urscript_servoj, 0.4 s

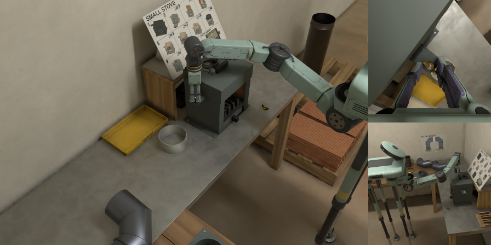R joints 14 104 -80 67 -81 105 -165, 798 213 234, 0 0 -100, -65 76 0, 32. Torso joints 615. Base. Camera 20 1135 1266, 48 -52 -71, -76 -65 -4
servoj([0.2470, 1.8073, -1.3905, 1.1718, -1.4151, 1.8298, -2.8788])
rq_move(186)
set_torso([0.615])
set_base([0.000, 0.000, 0.0000])

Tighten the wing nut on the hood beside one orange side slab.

servoj([0.2472, 1.8052, -1.3924, 1.1747, -1.4166, 1.8267, -2.8778])
rq_move(229)
set_base([0.000, 0.000, -0.0001])
